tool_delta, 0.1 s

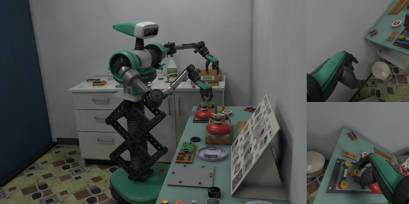R 307 571 1973, 0 100 1, 85 1 -52, 17, tips 13 31 124, 24 63 126, 6 63 125, -9 40 61, -20 40 54. L 403 455 2263, 1 100 0, -83 1 55, 41, tips 15 -9 125, 15 -85 126, 6 -43 74, -10 -40 66, -21 -39 59. Base. Camera 648, -2 28 96, 100 7 0

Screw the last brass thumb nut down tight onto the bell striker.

R500500499500499496501t500499499i500502500m500502500r500500502l500500500 L500500500500500500499t500500500i500500500m500500500l499500500 B500500500
